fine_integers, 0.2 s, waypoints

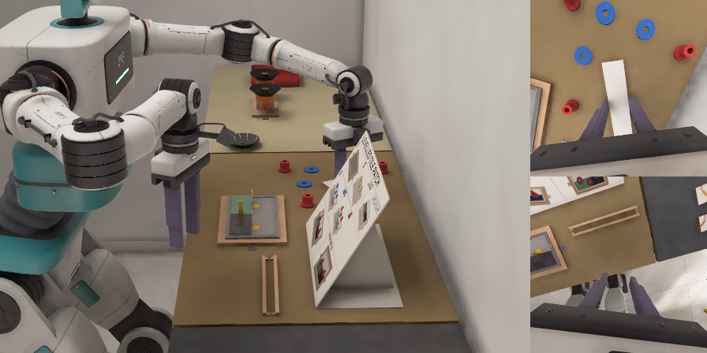R 295 -198 112, 0 0 -100, -33 -95 0, 51. L 596 235 16, 0 0 -100, 84 54 0, 45. Base. Camera 578 -1612 822, -9 92 -39, 100 9 -1
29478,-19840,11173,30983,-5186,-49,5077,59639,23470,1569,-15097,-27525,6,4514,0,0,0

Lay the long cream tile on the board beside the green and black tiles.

29477,-19838,11174,30983,-5185,-49,5077,59639,23471,2419,-15099,-27524,5,3514,-22,0,0
